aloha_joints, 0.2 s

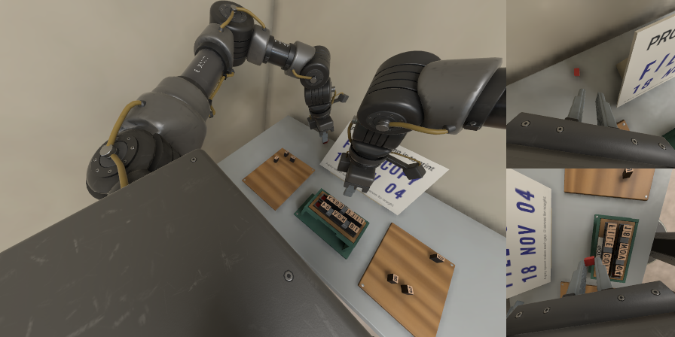R joints 117 -17 -109 90 -73 24 81, 445 63 145, 7 -15 -99, -92 -40 -1, 17. L joints 104 39 -117 93 -49 2 -68, 636 261 80, 33 -23 -92, -56 -83 1, 21. Torso joints 663. Base. Camera 97 57 550, 38 45 -81, 77 -64 0
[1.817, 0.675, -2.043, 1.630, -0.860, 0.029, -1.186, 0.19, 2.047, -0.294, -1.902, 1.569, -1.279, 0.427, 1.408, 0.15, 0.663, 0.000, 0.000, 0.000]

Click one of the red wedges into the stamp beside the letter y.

[1.743, 0.672, -2.032, 1.578, -0.785, -0.101, -1.095, 0.19, 2.005, -0.369, -1.842, 1.502, -1.349, 0.446, 1.661, 0.00, 0.662, 0.000, 0.000, 0.000]
